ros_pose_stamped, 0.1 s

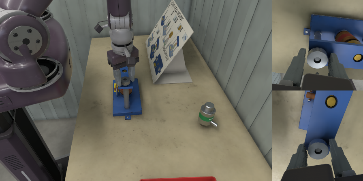R 313 -94 169, 0 0 -100, 99 16 1, 44. L 359 63 169, 0 0 -100, -35 -94 0, 44. Base. Camera 158 -638 618, 25 70 -67, 93 -36 -2
right_pose: {position: {x: 0.3132, y: -0.0940, z: 0.1687}, orientation: {x: 0.649, y: 0.761, z: 0.003, w: 0.000}}
right_gripper: {position: 0.0437}
left_pose: {position: {x: 0.3588, y: 0.0633, z: 0.1685}, orientation: {x: 0.984, y: -0.180, z: 0.000, w: 0.000}}
left_gripper: {position: 0.0442}
base: {forward: 0.0000, left: 0.0000, turn_left: 0.000}

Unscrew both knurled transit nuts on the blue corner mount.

right_pose: {position: {x: 0.3133, y: -0.0937, z: 0.1692}, orientation: {x: 0.821, y: 0.571, z: -0.002, w: 0.000}}
left_pose: {position: {x: 0.3586, y: 0.0635, z: 0.1687}, orientation: {x: 0.905, y: -0.424, z: -0.001, w: 0.001}}
base: {forward: 0.0002, left: 0.0001, turn_left: 0.000}
